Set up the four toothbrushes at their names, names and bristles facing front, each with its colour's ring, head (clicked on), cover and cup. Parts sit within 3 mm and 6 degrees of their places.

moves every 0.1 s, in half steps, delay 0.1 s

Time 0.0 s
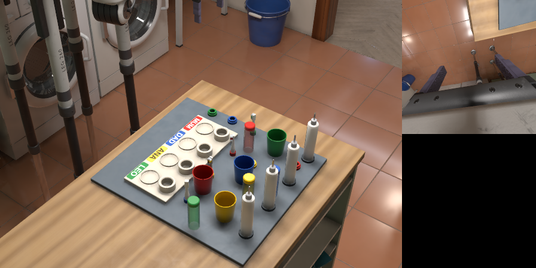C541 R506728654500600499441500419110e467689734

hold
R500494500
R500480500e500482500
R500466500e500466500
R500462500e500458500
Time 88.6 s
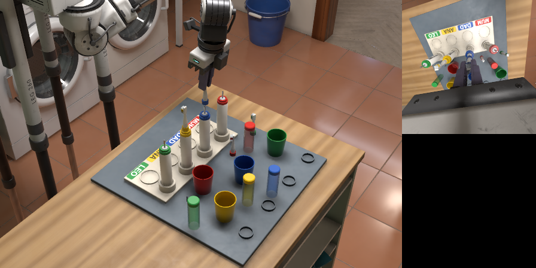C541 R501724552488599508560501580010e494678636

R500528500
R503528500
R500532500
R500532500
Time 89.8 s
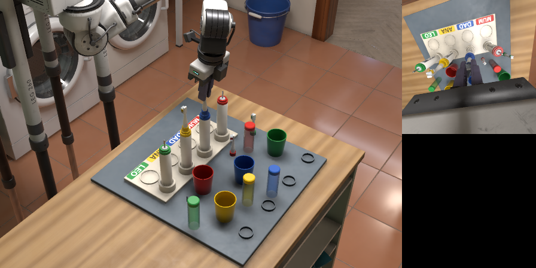C541 R501732552488599508560501580010e496682637

hold
hold
R501494501
R500490500
R500490500
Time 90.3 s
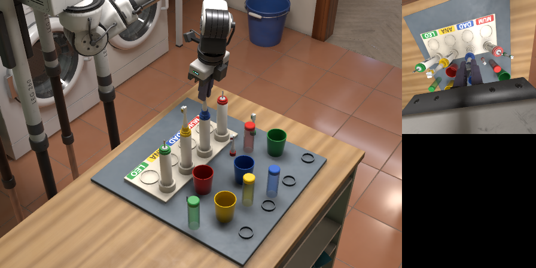C541 R501732552488599508560501580010e496681637

hold
hold
hold
R500504500
R500508500
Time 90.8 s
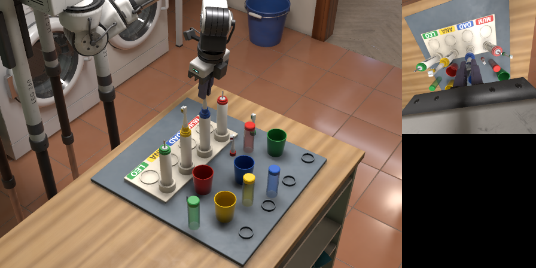C541 R501730552488599508560501580010e495681637

R500508500
R500506500
hold
R500500500
hold
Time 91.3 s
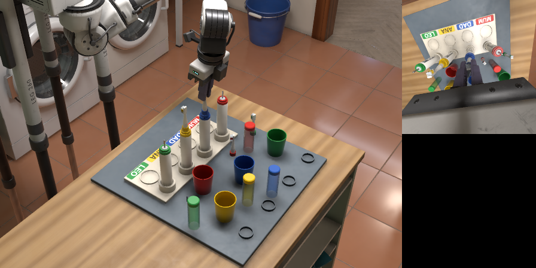C541 R501732552488599508560501580010e496681637

hold
R500500500500498500518
hold
R500500500500500500500
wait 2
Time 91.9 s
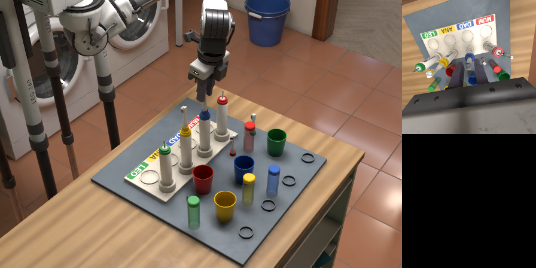C541 R501732552488599508559501581028e496681637

hold
R500490500
R500468500
R503446500500498500500
R510432502501494501500
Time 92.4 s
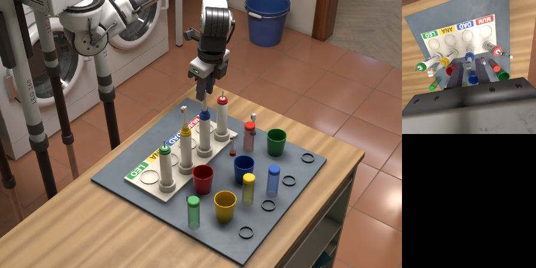C541 R501730552488599508559501580028e495680637

R524444503501488501500
R541476504503482503500
R554516503503474506500
R561550502504468507500
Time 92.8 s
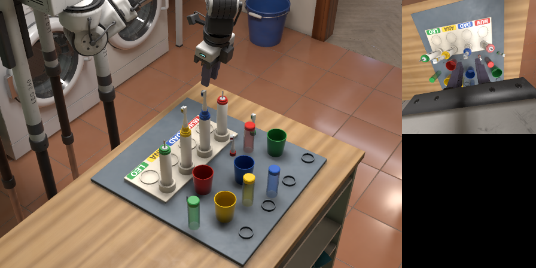C541 R504719553487599508555501584028e494676636

R558572502504462507500
R548584503504462507500
R535590503502462509500
R524594500502462509500
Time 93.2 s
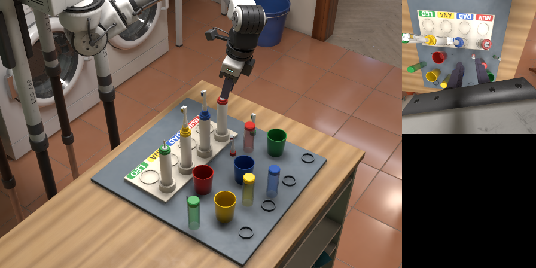C541 R517731553479598506531501595028e497682634

R517598498501462507500
R511600498501464507500
R506590500500472506500
R503574500500484503500
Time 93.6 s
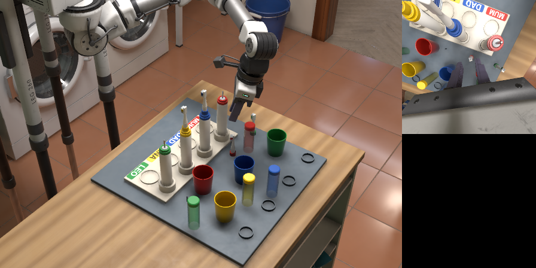C541 R521751553472596501505501600028e500691635

R500548500500492500500
R500524500
hold
hold
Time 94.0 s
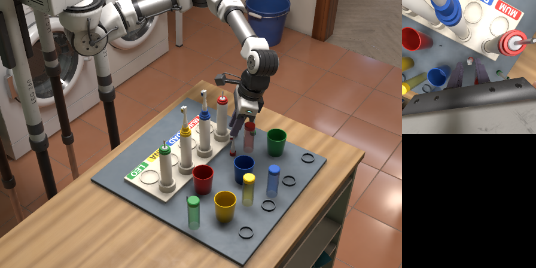C541 R521762553470595499497501600028e501696636

R500498500
hold
hold
R499520499500502500500
R499540499
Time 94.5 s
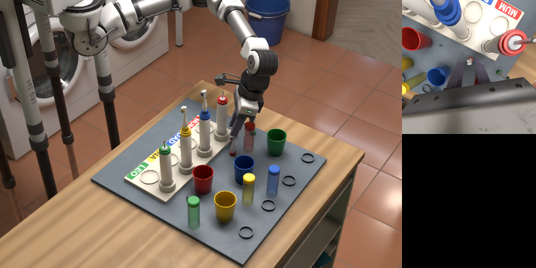C541 R521762553471596498497501600028e501696636

R499550499
R500540500
R500522500
R500508500
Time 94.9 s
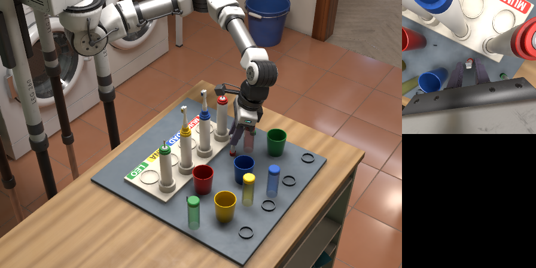C541 R521771553470596499498500600028e502700636

hold
hold
hold
R500500500500500500472
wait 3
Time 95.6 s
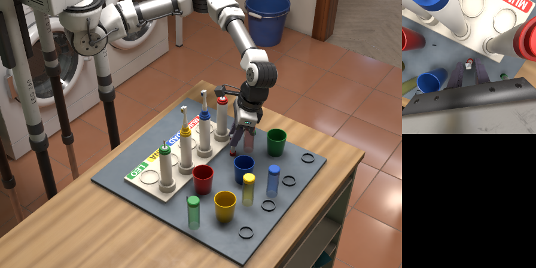C541 R521771553471596499498501600028e502701636

hold
hold
R500488500
R500466500
